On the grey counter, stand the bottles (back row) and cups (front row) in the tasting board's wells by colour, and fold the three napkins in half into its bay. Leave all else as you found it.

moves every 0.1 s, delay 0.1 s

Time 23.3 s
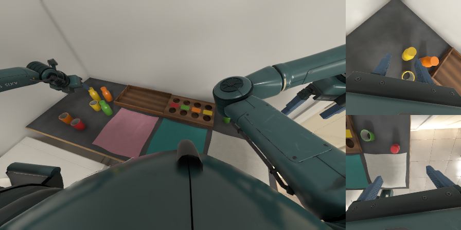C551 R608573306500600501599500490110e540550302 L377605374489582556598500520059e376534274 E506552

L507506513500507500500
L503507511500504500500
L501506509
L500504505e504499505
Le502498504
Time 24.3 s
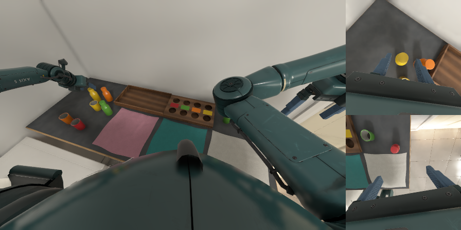C551 R608573306500600501599500489110e540551302 L380609381496582557600500508059e380535281 E506552

L500513502501498500500
L499516503501498500500
L499518503500498500500
L500519503500498500500
L500519504
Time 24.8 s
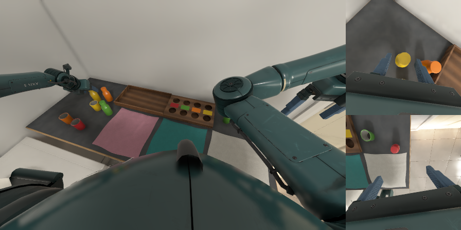C551 R608573306500600501599500490110e540551302 L380616383494582557599500511059e382537284 E506552

L499517503
L500514502
L500510501
L500507501
L499504501
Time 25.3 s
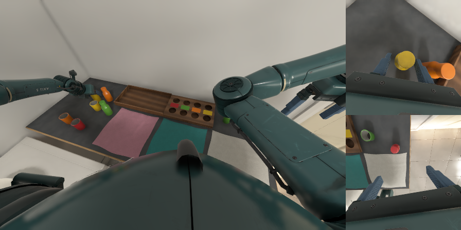C551 R608573306500600501599500490110e540551302 L380624384493582557599500512059e384541287 E506552

hold
hold
hold
L500500500500500500496
hold
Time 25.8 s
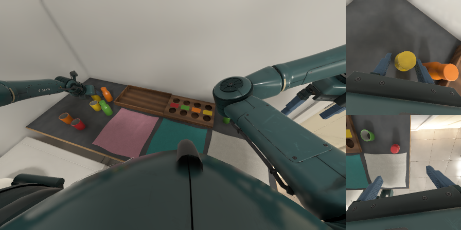C551 R608573306500600501599500490110e540551302 L380625384493582557599500512058e385542288 E506552

L500500500500500500496
hold
L500500500500500500496
hold
L500500500500500500496
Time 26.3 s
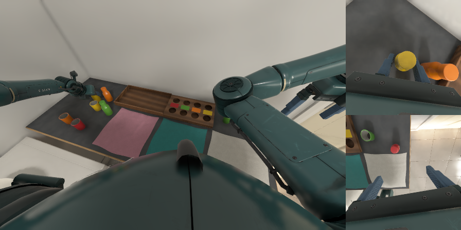C551 R608573306500600501599500490110e540551302 L380625384493582557599500512047e385542288 E506552

hold
L500500500500500500496
hold
L500500500500500500496
hold
hold
L500500500500500500506
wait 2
L500493500
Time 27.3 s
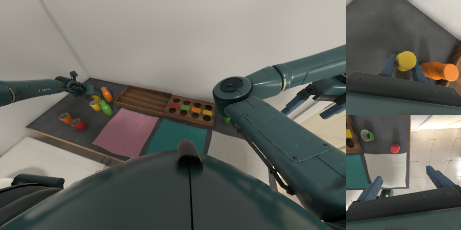C551 R608573306500600501599500490110e540551302 L380625384493582557599500512038e385542288 E506552

L500486500
L500477500500499500500
L500471499
Re500500500 L500463499e493482491
L500457499499499500500
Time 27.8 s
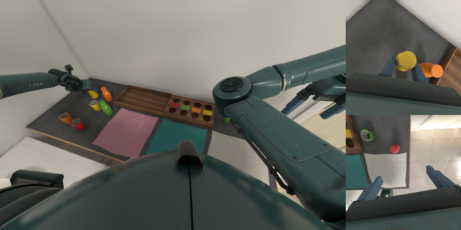C552 R608573306500600501599500490110e540551302 L380615384492582557599500513038e383538285 E506552

L501454499
L504456499500499500500
L516464498500501500500
L531475497500503500500
L541489496500505500500
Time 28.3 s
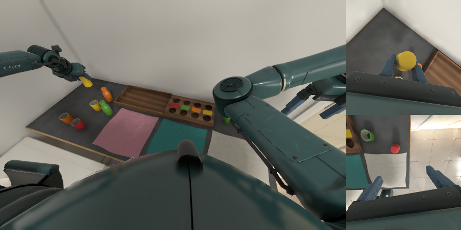C551 R608573306500600501599500490110e540551302 L384593383493582557599500513038e380530280 E506552

L545498495500506500500
L547503495500507500500
L547503495500507500500e506496509
L547503495500507499500e507495510
L547503495500507499500e508496511
